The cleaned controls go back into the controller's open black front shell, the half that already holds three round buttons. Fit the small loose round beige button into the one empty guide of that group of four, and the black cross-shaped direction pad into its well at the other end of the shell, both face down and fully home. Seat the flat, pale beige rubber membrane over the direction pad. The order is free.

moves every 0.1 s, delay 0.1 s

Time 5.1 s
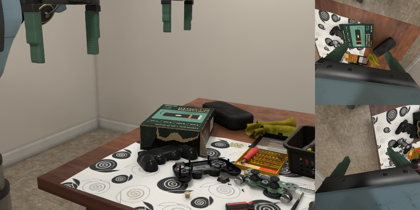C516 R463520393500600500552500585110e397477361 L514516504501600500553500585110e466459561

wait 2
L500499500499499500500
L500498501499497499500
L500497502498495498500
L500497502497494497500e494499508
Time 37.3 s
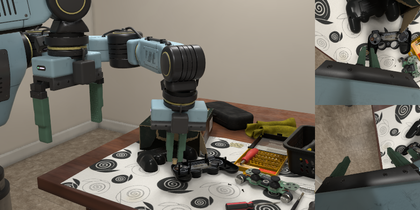C516 R463552393500600500552500585110e397508361 L509579424496599515600503503011e479527483

Re501500500 L498501503502487499500
Le501501501
hold
hold
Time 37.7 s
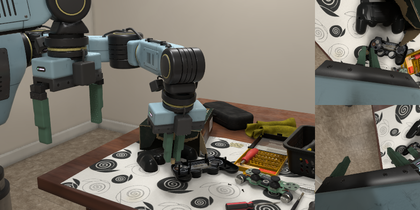C516 R463552393500600500552500585110e397509361 L508580426494598518595500531011e479527483

L506500505
L512501510
L514503511
L512504510
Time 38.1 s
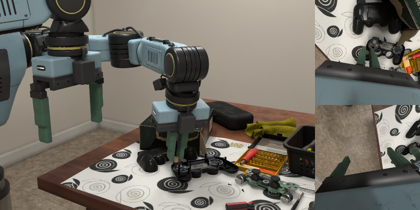C516 R463552393500600500552500585110e397509361 L510579427494598518595500531011e480527485

L508507507
L505510504
L502510501
L500508500
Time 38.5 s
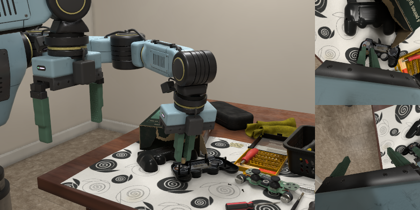C516 R463552393500600500552500585110e397509361 L514582431494598518595500531011e480528486

L500505500
L500502500
hold
hold
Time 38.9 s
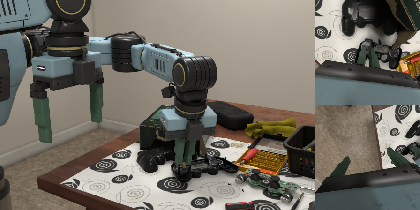C516 R463552393500600500552500585110e397509361 L514585431494598518595500531011e480530486

hold
hold
L500500501
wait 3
L500501500
L500503500
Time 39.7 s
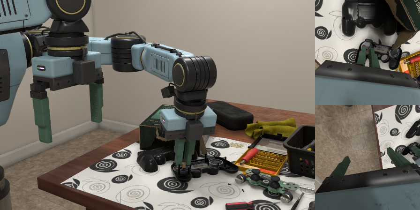C516 R463552393500600500552500585110e397509361 L514585431494598518595500531011e481530486

L500504500
L500503499
hold
L500501500
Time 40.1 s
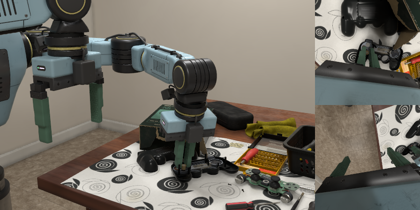C516 R463552393500600500552500585110e397509361 L514586431494598518595500531011e480530486

hold
hold
L500499500500500500503
hold
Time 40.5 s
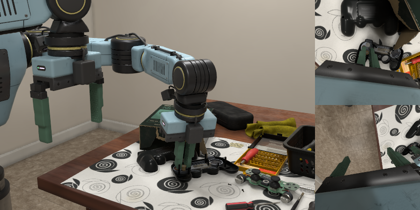C516 R463552393500600500552500585110e397509361 L514586431494598518595500531011e480531486

hold
hold
L500500500500500500497
hold
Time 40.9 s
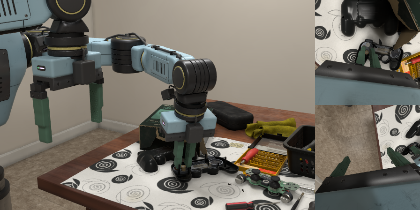C516 R463552393500600500552500585110e397509361 L514586431494598518595500531014e480530486

L500500500500500500497
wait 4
L499500499
hold
hold
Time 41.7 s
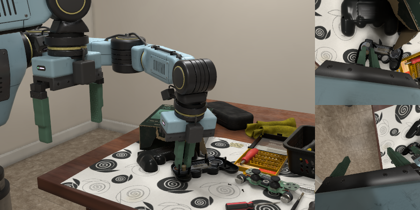C516 R463552393500600500552500585110e397509361 L514586431494598518595500531011e480530486

L499500500
hold
hold
hold
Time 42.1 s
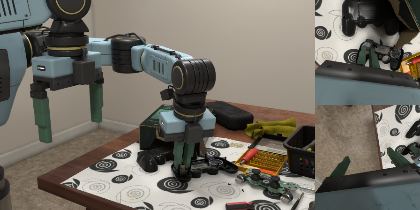C516 R463552393500600500552500585110e397509361 L514586431494598518595500531011e480530486

L500501500
hold
L500502500
L500502500
hold
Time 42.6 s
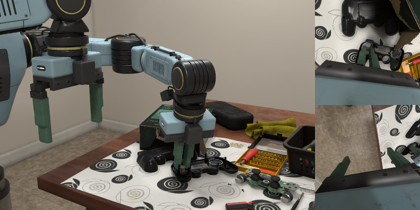C516 R463552393500600500552500585110e397509361 L514587431494598518595500531011e480531486

hold
hold
L500500500500500500503
hold
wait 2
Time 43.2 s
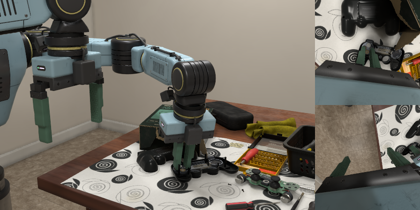C516 R463552393500600500552500585110e397509361 L514587431494598518595500531014e480531486

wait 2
L500493500
L501485500
L503480502
L505480505499498499500e503486505
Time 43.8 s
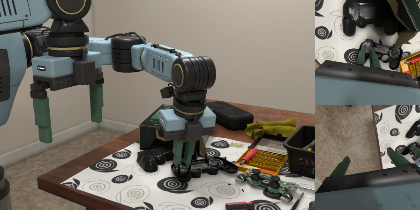C516 R463552393500600500552500585110e397509361 L514584431494598518595500531014e480529486

L513484511497495497500
L521489518496492495500
L528495525495489494500
L533498528493487493500
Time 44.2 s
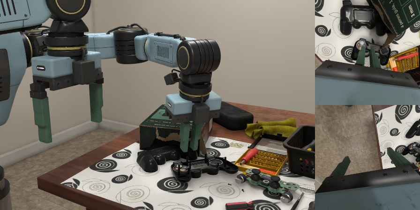C516 R463552393500600500552500585110e397509361 L519577435497599514593498537014e483525492

L535499530492486493500
L535500531492486493500
L534500531492487494500e505499533
L534499530492487494500e504499528
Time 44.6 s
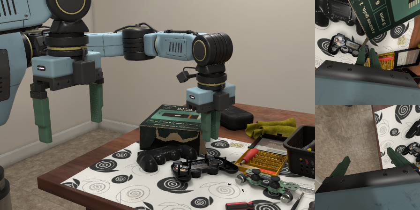C516 R463552393500600500552500585110e397509361 L534576448505600503583494555014e487525507

L535499530491486494500e502500528
L534500530491487495500
L531502529492488496500
L527505524492489496500
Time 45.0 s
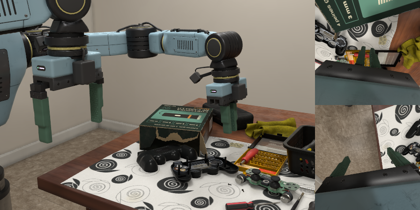C516 R463552393500600500552500585110e397509361 L549576461514599492570496571014e488525519

L520510517494492497500
L512514511497496498500
L505516505499498499500
L501515502
